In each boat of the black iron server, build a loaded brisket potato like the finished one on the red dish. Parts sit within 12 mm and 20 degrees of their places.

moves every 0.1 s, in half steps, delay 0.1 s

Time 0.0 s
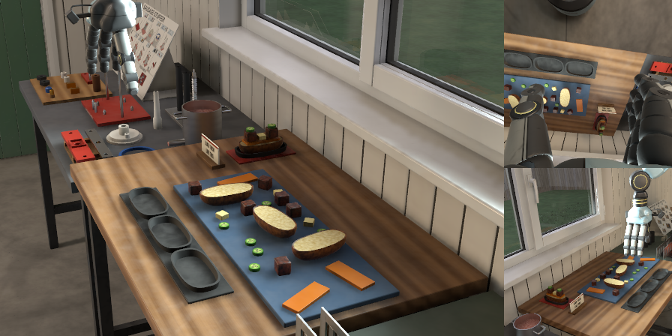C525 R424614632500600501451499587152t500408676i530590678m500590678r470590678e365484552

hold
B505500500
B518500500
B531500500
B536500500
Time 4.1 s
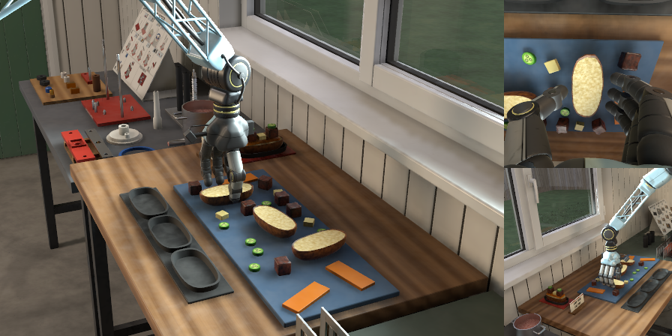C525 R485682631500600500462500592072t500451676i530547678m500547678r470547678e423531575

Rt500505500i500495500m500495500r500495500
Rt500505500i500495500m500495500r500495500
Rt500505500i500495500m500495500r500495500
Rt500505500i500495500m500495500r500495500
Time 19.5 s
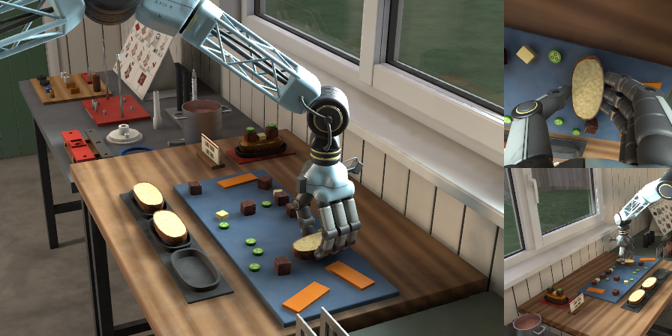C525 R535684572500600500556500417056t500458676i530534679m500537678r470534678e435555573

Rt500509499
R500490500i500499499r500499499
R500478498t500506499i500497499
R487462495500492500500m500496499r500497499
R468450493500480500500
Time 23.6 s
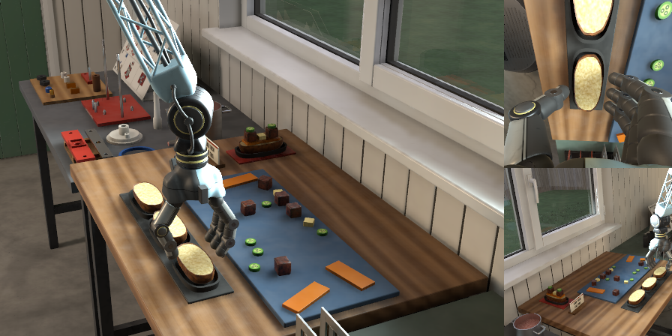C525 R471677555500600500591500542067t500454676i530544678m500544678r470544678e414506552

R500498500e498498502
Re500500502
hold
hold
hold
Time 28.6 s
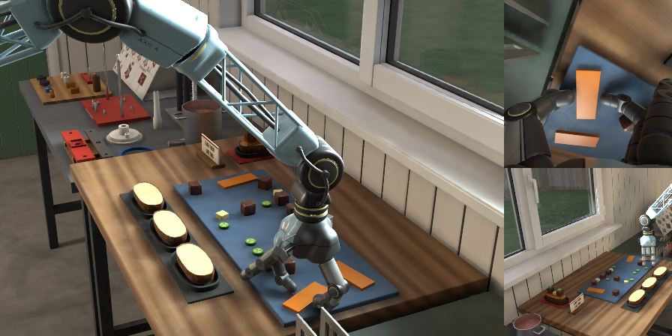C525 R525691530498600502424497565042t500466658i530620661m500532660r470617664e443544506

Ri500503497r500505496
R500502500i500503497r500505496
R500508500
R500510500i500503497r500505495
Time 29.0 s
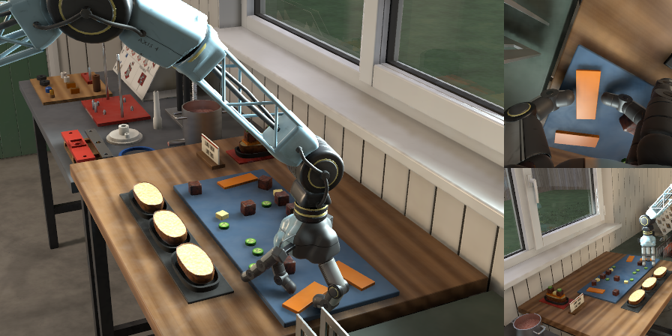C525 R525692530498600502424497565043t500466657i530619662m500532660r470621660e443545506

R500500500i500506495r500503497
Rt500500501r500503497
Rr500505496
Ri500503497
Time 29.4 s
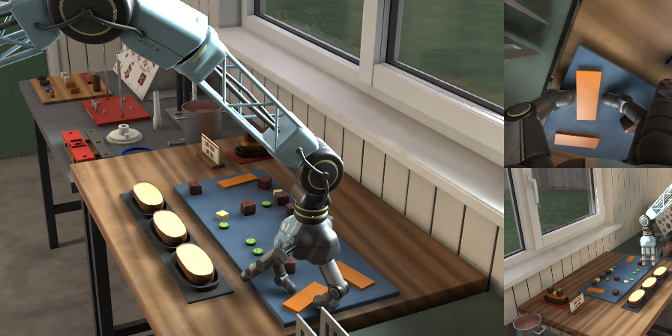C525 R525692530498600502424497565043t500466657i530623658m500532660r470622659e443545506

Rr500503497
Rt500500501
Rt500501501
R498498502500498500500t500505500m500496500
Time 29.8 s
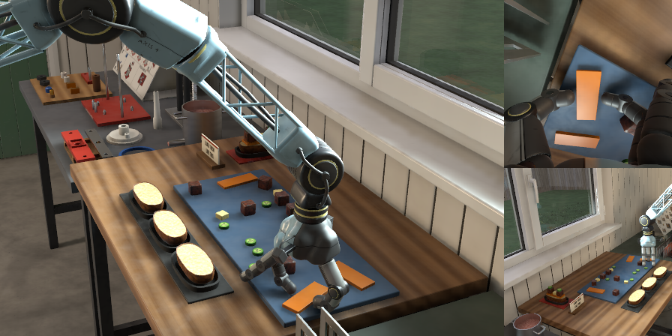C525 R525692530498600502424497565043t500466658i530621660m500532660r470625657e443545506

R498496502t500506500m500495500
R498496500m500495500
Rt500504500m500495500
Rm500495500
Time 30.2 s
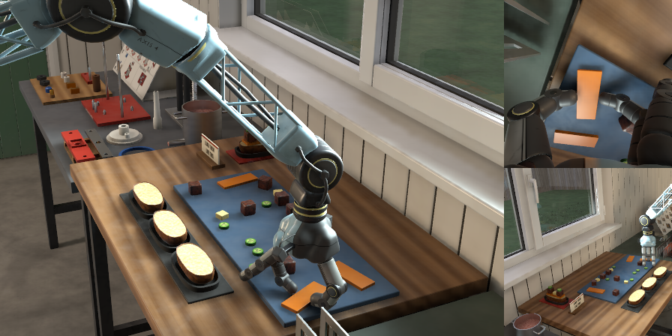C525 R524692530498600502424497565033t500471658i530621660m500528660r470625657e443544506

Rt500502500m500495500
Rt500499499i500503497m500498499r500499501
Rt500501498i500499500m500496497r500493506
Ri500497503
Rt500503499i500496503m500495499r500493506
Ri500496503m500495499r500492506
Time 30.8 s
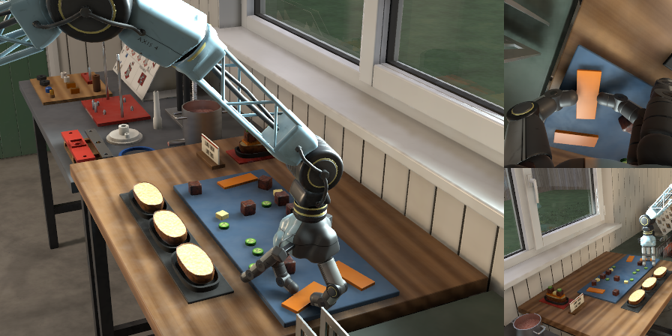C525 R524691530498600502424497565030t500471657i530617664m500525659r470619661e443544506

R500492502t500504499i500495504r500492506
R498480502i500492505r500492506
R485470516500510500500i500493505m500494498r500492505
R465468537500522500500r500492505
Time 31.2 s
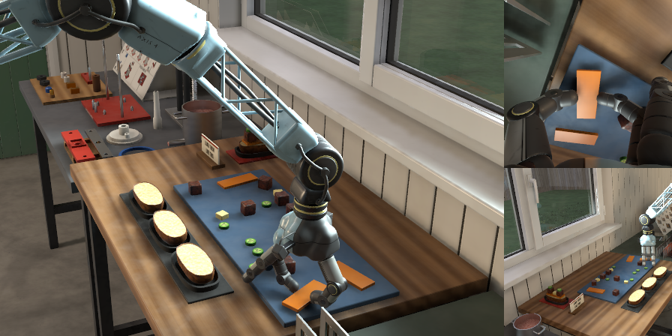C525 R524689531498600502424497566030t500472658i530610669m500525660r470611668e442541507

R445472564500534500500i500494503r500493504
R429476582500546500500i500497502r500493504
R418482591500552500500
R417486593500554500500i500496502r500495502
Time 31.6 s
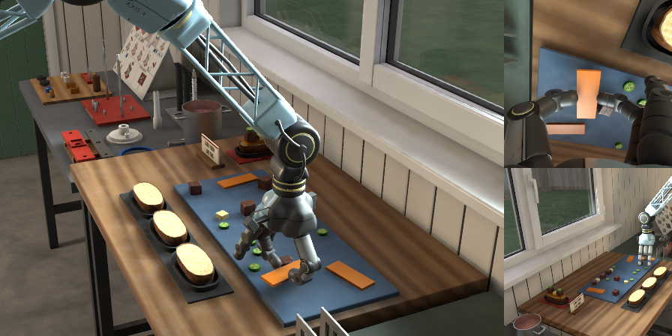C525 R511683546499600503447497584029t500472658i530605672m500525660r470602673e436528520

R417488595500554500500i500499501
R417488595500554500500i500499500r500497501
R415490595500554502500i500499500r500496501
R415492593500554502500i500501499
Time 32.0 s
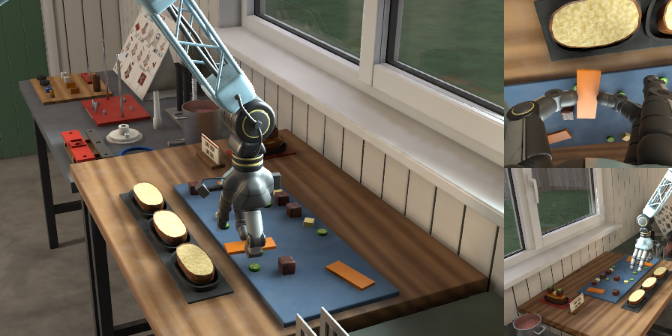C525 R495681564501600503480497598029t500472658i530604673m500525660r470598675e429519534

R417494593498554502500i500498501r500498501
R417494595498554502500i500496502e448476602
R417496595500552500500i500496502
R419498593500550500500
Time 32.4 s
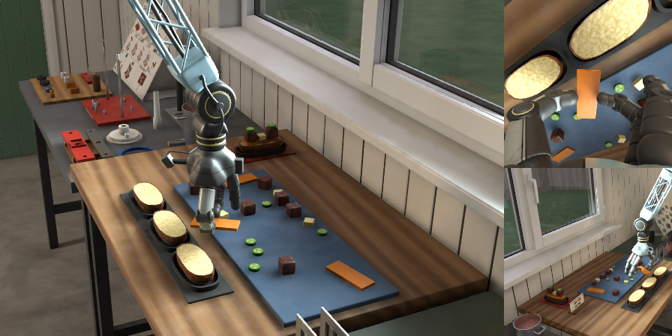C525 R475679587501600502527497596029t500472658i530600674m500525660r470595676e416512560

R420498588500550502500i500498501
R424498587500550500500
R424498587500550500500
R422500588500548500500
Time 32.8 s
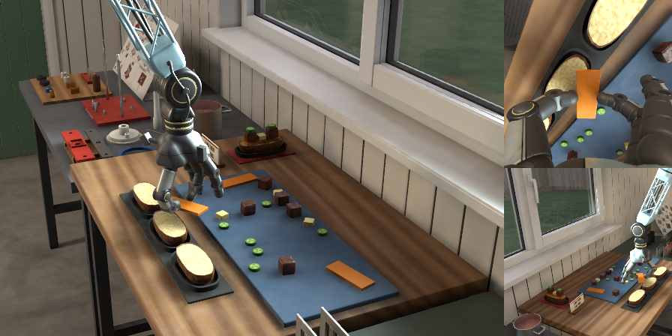C525 R457679606502600502561497579029t500472658i530598675m500525660r470595676e403509578

R425502585500546500500
R432504577500544500500
R441506565500538500500
R456506549500528500500
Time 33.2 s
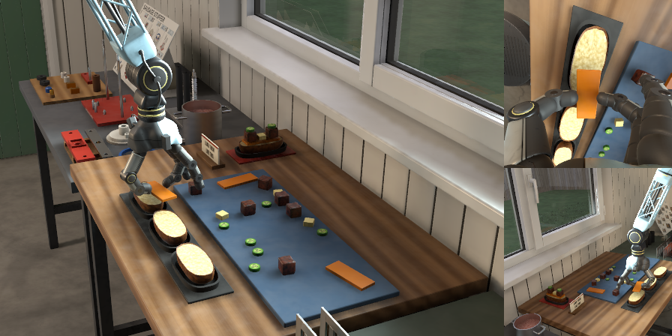C525 R442680624502600501584497554029t500472658i530598675m500525660r470595676e389510593

R471506533500518500500
R486504518500510500500
hold
hold
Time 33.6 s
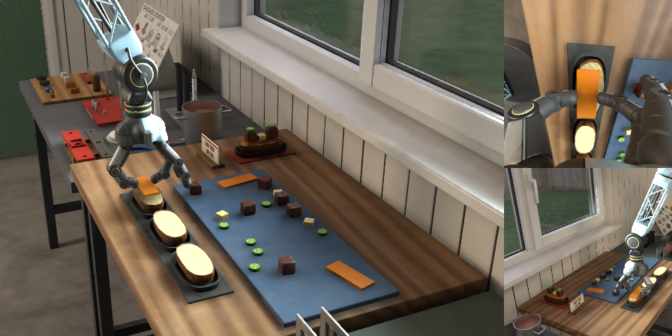C525 R436681630503600501590497543029t500472658i530598675m500525660r470595676e385511598

R502500498
R503504495
R503508493500502500500
R503516495
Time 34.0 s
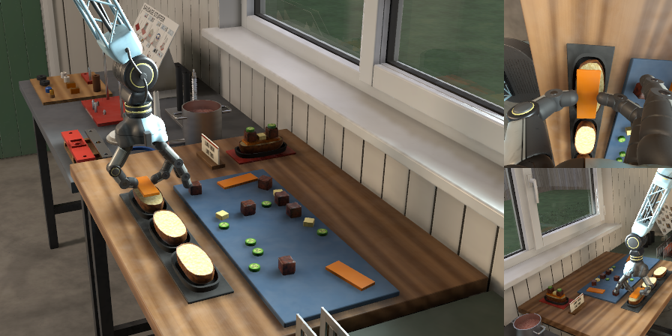C525 R437681629503600501590497543029t500472658i530598675m500525660r470595676e385511598

R502522498t500503499i500499500m500495498
R502518498t500501500m500498500
Rt500499500i500501500m500501500
R500502500i500501500
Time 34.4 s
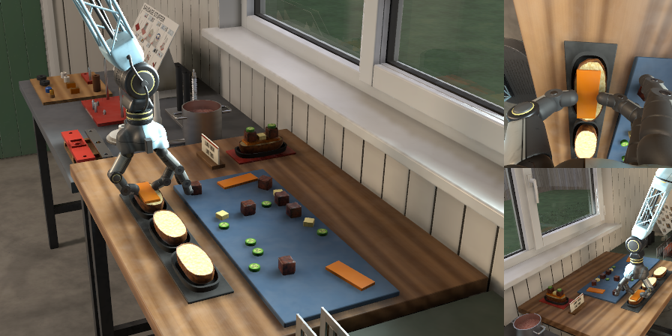C525 R437685629503600501591497542030t500471658i530597676m500525660r470595676e387514599

Rt500498500m500502500
hold
Rt500496500m500504500
Rt500496500m500504500
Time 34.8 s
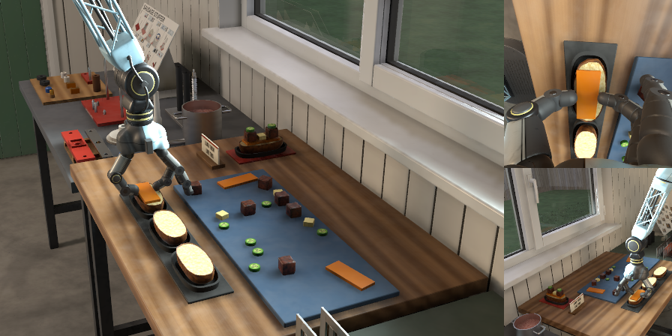C525 R437685629503600501591497542034t500469658i530598675m500527660r470595676e387514599

Rt500501500i500506497m500501500r500507497
R504490501500504500500t500498500i500514491m500503500r500517491e490496502
R509474504500510500500t500498500i500519487m500503500r500520488e484490502
R524472515500522500500i500517488r500519487e485496507
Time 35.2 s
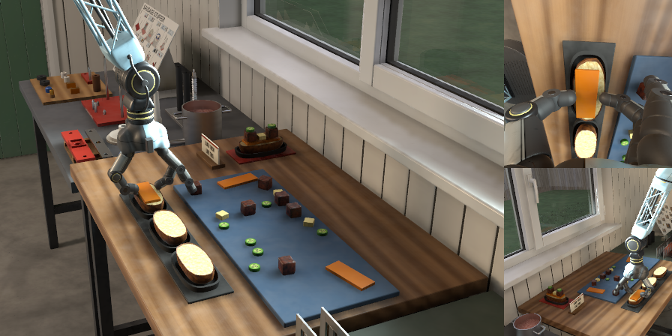C525 R438683629503600501592497539039t500467658i530610668m500530660r470608669e385513599

R545482525500538500500i500513490r500515489e492514520
R561494531500550500500i500508493r500510492e495532532
R570496537500558500500i500505496e499542539
R572498539500560500500r500502498e502550543
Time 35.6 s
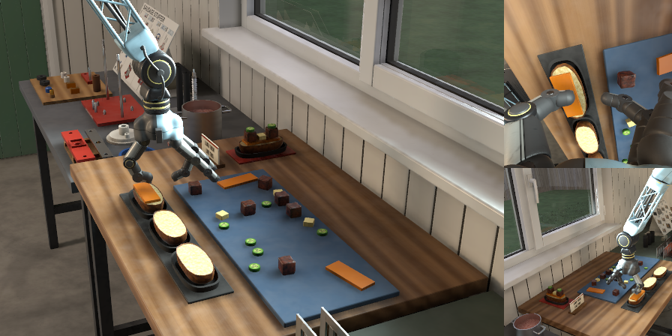C525 R450680636502600500600498504042t500466658i530623658m500532660r470623658e384519605

R575502540500560500500
R574504538500562498500r500501499
R574504538500562498500
R573504541502560498500
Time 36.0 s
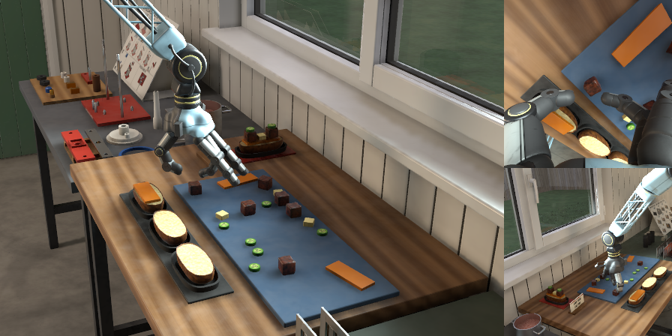C525 R466680644502600498591498458042t500466658i530624657m500532660r470624657e386532614

R575508540502560498500
R568510536500556498500
R558510530500548498500
R544510523502538498500
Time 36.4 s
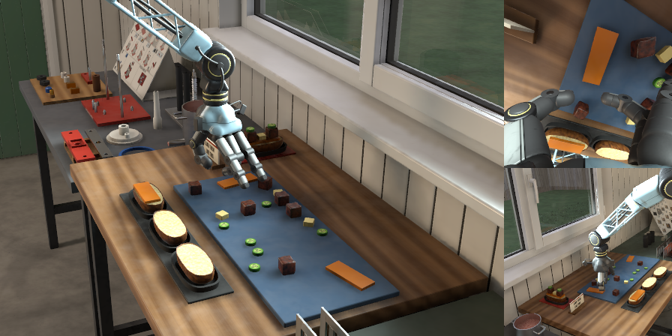C525 R480682652501600497569497428042t500466658i530624657m500532660r470624657e390544618

R532512515502526498500
R519510510502514500500
hold
hold
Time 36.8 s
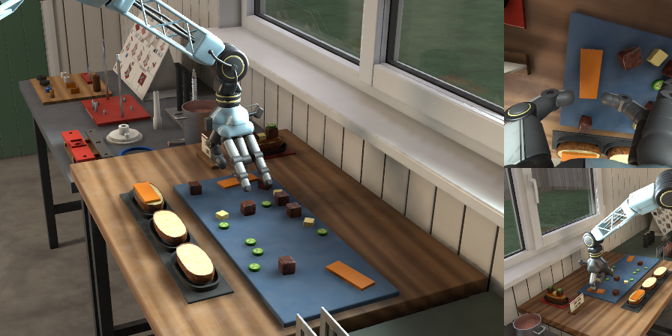C525 R486685655501600498555498417042t500466658i530624657m500532660r470624657e394553619

hold
R502520500
R503538497500502500500
R502534498
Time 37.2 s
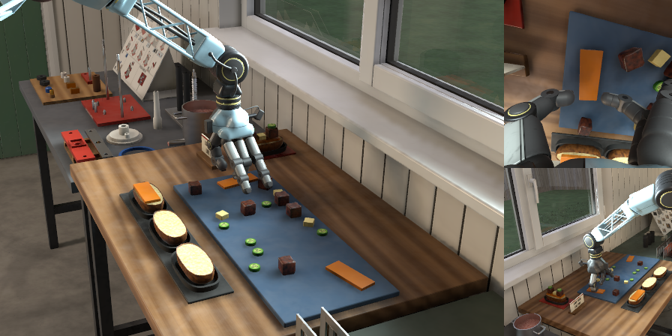C525 R486687654501600498555498417042t500466658i530624657m500532660r470624657e394554619

R500518500t500503500m500498500
R500508500t500506500m500495500
R500506500
R500502500t500505500m500495500
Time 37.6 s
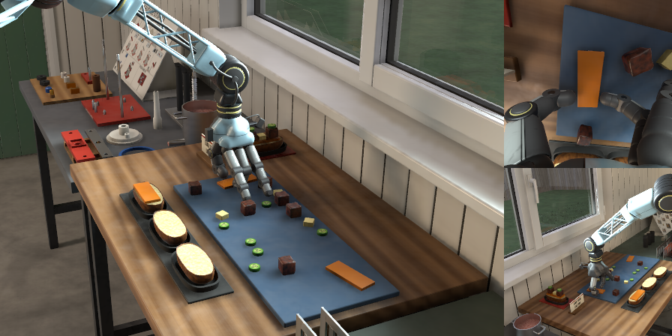C525 R486691654501600498555498416037t500469658i530624657m500529660r470624657e396557620

Rm500495500
Rt500503500m500495500
Rt500498500m500499500
Rt500500499i500499501m500497499r500499501
Rt500501498i500495504m500495497r500494505
Ri500493506m500496498r500493506
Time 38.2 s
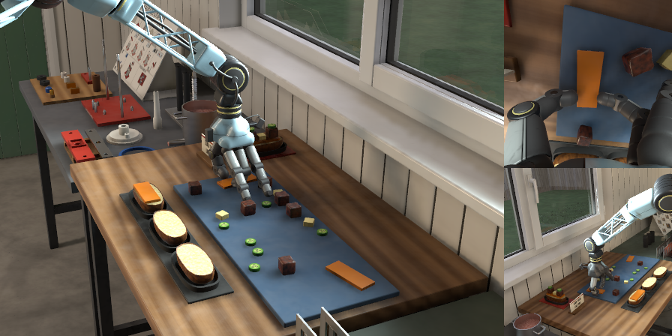C525 R486691654501600498555498416030t500471658i530624657m500525660r470624657e396557620

Rt500504499i500492507m500494498r500492506
R500498500i500492506r500492506
R500486498i500492506r500492506
R499474494500498498500i500494505r500492505
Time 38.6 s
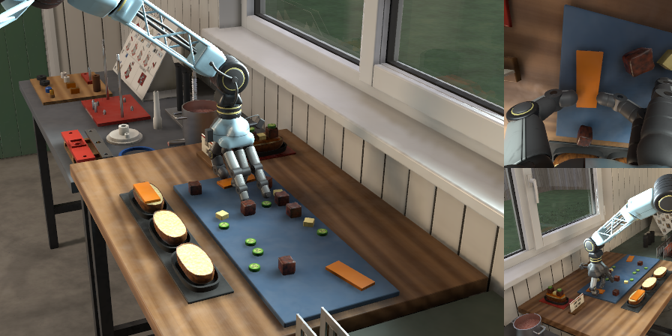C525 R486691654501600498555498416030t500471658i530613667m500524660r470614665e395556620

R492458481500488498500i500498501r500492505e483462498
R483452461500476500500r500492505
R473452434500462502500i500498501r500492505
R463458412500448502500i500495503r500492505
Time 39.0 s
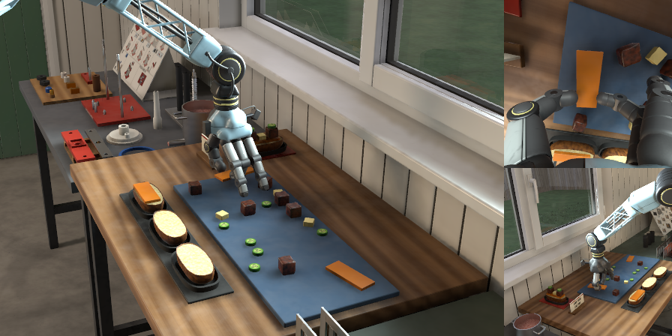C525 R484684650502600498562497422029t500471658i530608670m500524660r470606670e393548618

R457470403498442500500i500494503r500492504
R457478403498442500500
R458486405498442502500i500496502
R461490402500442502500i500495502r500498501
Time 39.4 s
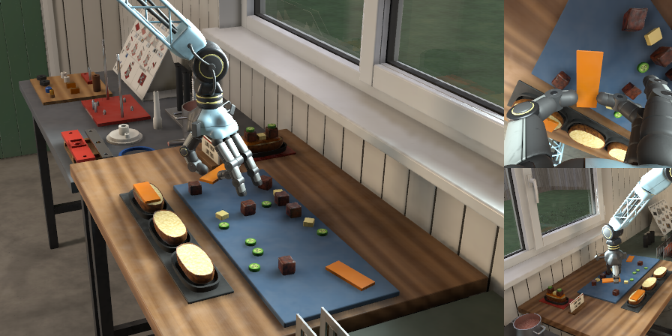C525 R475677630503600499589497454029t500471658i530602673m500524660r470597675e392528607

R459494401500442500500
R459498403498442500500
R457502403498442502500t500504498i500497501r500499500
R460508405498444502500
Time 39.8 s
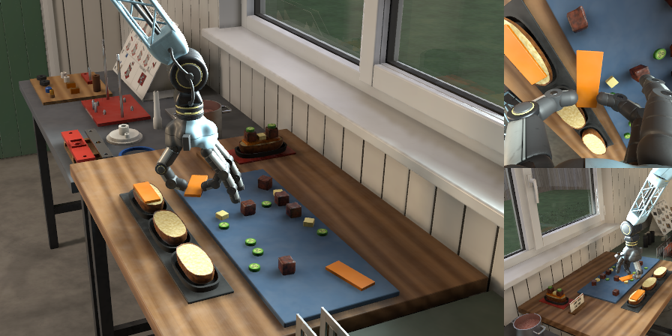C525 R465675607504600500600496502029t500471658i530597675m500524660r470595676e397511587

R466512413498450502500
R470516431500458502500
R479520452500470500500
R488522466500482500500
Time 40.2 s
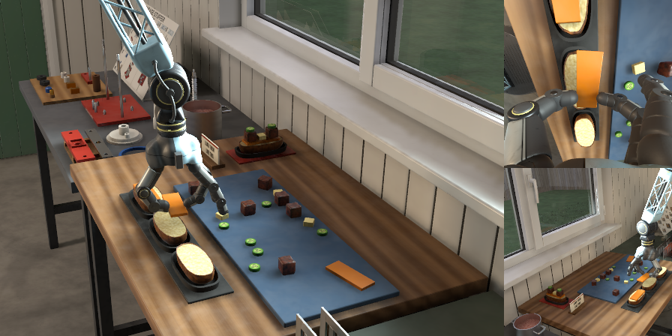C525 R459678591503600501594497534029t500471658i530595676m500524660r470594676e402507576

R494514483498492502500
hold
R500500500
hold
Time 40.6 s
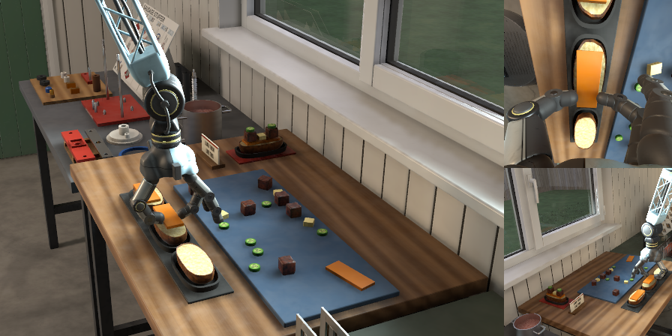C525 R457681586502600501591497542029t500471658i530595676m500524660r470594676e405508573

R500502500
R500510498
R502520498t500503498m500495498
R502520498t500501500m500498500
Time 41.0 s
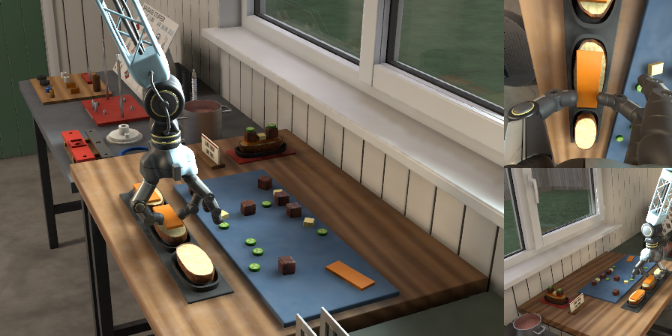C525 R457682586502600501591498542029t500471658i530595676m500524660r470594676e405508573

R500514498t500499500m500501500
hold
R500502500t500498500m500502500
Rm500502500
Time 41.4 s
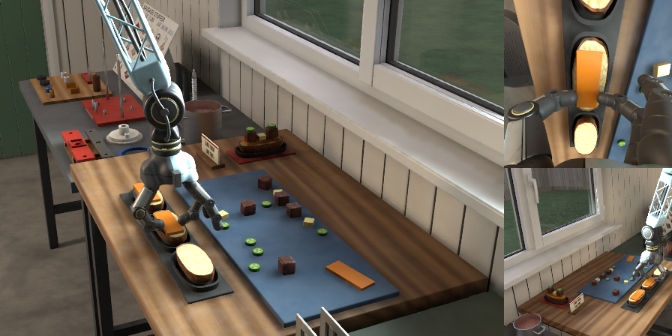C525 R457685586502600501591497542030t500471658i530595676m500525660r470594676e407510573

Rt500496500m500504500
Rt500495500m500504500
Rt500499500i500512494m500501500r500513494
R507488496t500498500i500517491m500503500r500517491
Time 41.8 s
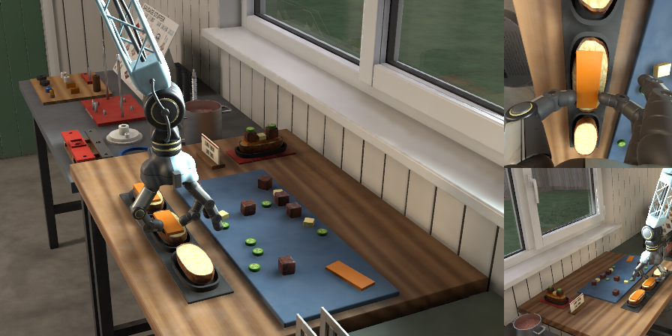C525 R457685586502600501591498542038t500467658i530595676m500529660r470595676e407510573

R519474492i500517490m500503500r500517490
R545474481500496500500i500516489r500516489
R575484470500492500500i500513490r500514490
R602492460500492500500i500510492r500511492
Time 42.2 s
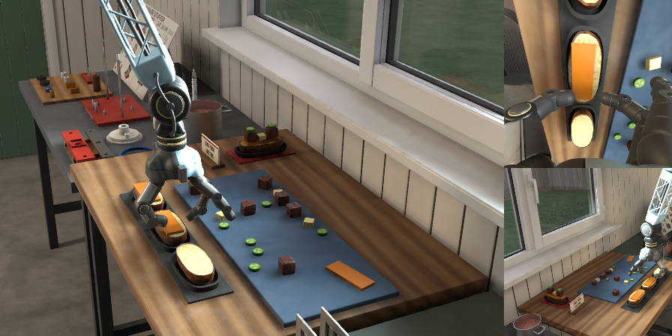C525 R464680583502600501590497544041t500466658i530616664m500531660r470616664e409510569

R614496453500492500500i500506495r500506495e548532468
R618498452500490500500
R621500454500490500500
R622500451502490498500i500501499
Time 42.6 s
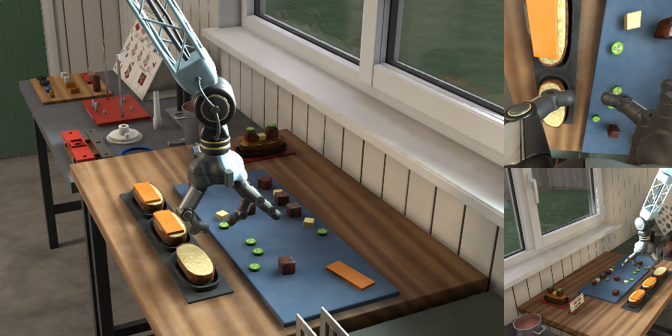C525 R485680575502600501587498549042t500466658i530623658m500532660r470623658e418516564

R620502452502490498500
R618504452500490498500
R621504454500492498500
R621506454502492498500
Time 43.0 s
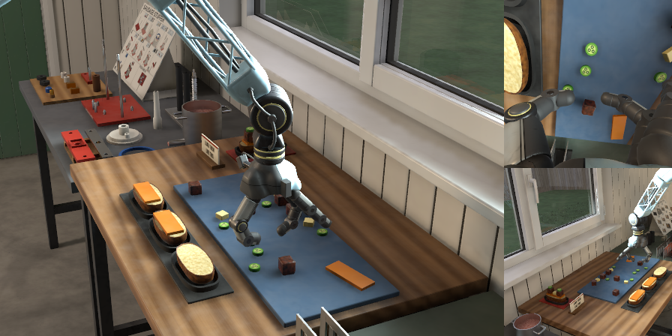C525 R515680563501600501583498556042t500466658i530624657m500532660r470623658e433532553

R618506452502490498500
R607508457500490498500
R592510464500492498500
R570512474
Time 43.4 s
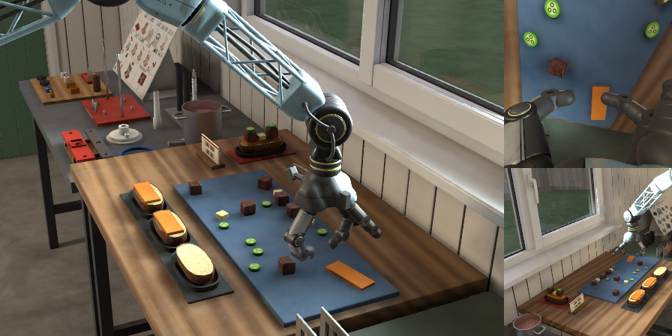C525 R539682554501600501578498562042t500466658i530624657m500532660r470623658e444550545

R549512481502498498500
R527508492
hold
R500500502500498498500
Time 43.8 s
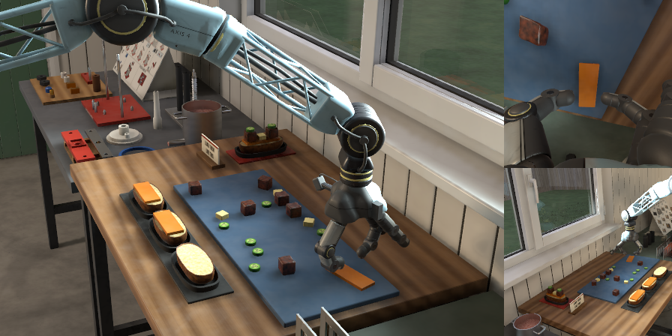C525 R549684550501600502577498563042t500466658i530624657m500532660r470623658e447558542

hold
R498502500
R498516500
R498534502
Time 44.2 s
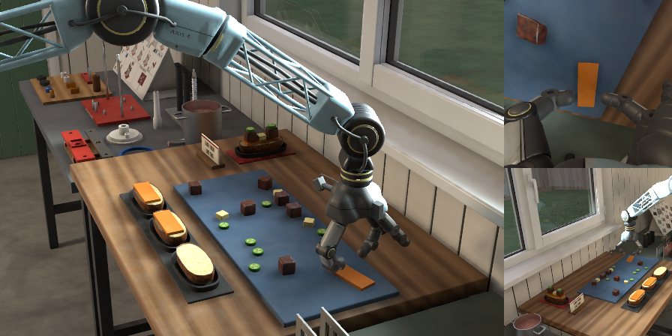C525 R549685550502600502577497564042t500466658i530624657m500532660r470623658e447558542

R500536500
R500524500t500502500m500499500
R498510500t500506500m500495500
R498506500
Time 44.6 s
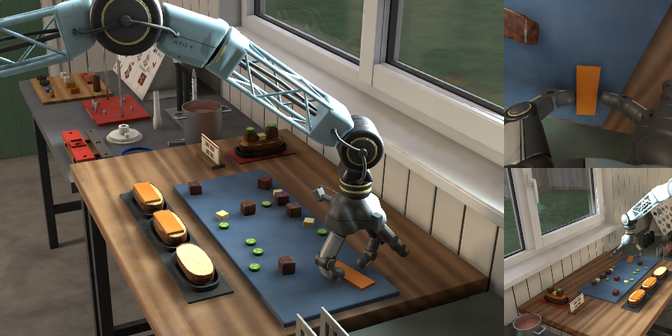C525 R549691550502600502577497564042t500466658i530624657m500532660r470623658e448562542

Rt500505500m500495500
Rt500503500m500495500
Rt500503500m500495500
R500500500m500495500
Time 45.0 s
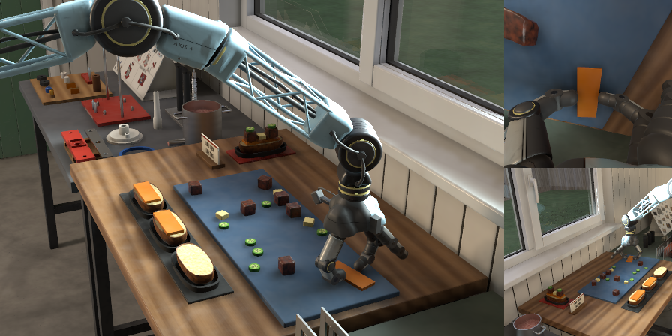C525 R548691550502600502577497564030t500472658i530624657m500525660r470623658e448562542

Rt500500499i500499501m500498499
Rt500501498i500495504m500495497r500497502
R500502500t500502498i500493506m500494497r500492506
Rt500504498i500492506m500493497r500490508
Ri500492506m500494498r500493505
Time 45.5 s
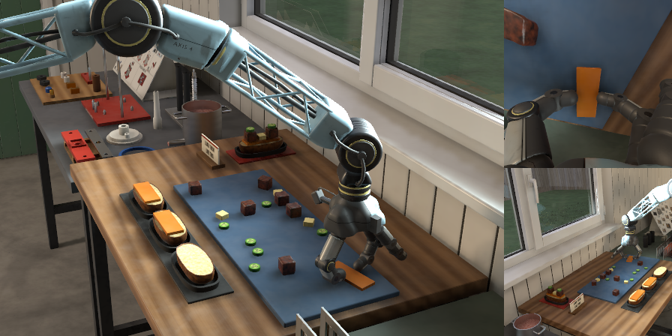C525 R548691550502600502577497564030t500471658i530619661m500524660r470615665e448562542

R500490500i500492506r500497502
R496476501i500492505r500499501
R474466502500502500500i500492505e481448515
R446462504500506500500i500492505r500502499e471420519
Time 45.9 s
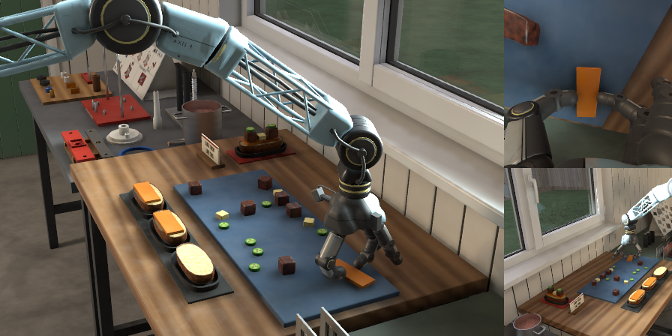C525 R548689550502600502577497564030t500471658i530611667m500524660r470606671e447560542

R419466506500508500500i500492504
R400474504500510500500i500492504
R387480507500510500500i500493504
R379484509500510502500
